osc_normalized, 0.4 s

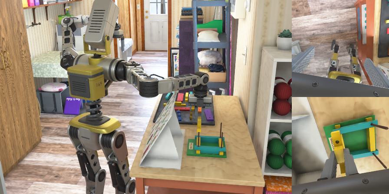R 98 -580 156, 0 0 -100, 37 -93 0, 17. L 381 134 403, 0 0 -100, 0 -100 0, 110. Base. Camera -1282 -1118 797, 80 49 -34, 52 -86 -3

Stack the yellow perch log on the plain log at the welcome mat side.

[-0.003, 0.006, -0.339, 0.000, 0.000, 0.000, 1.00, 0.000, 0.000, 0.000, 0.000, 0.000, 0.000, -1.00, 0.000, 0.000, 0.000]
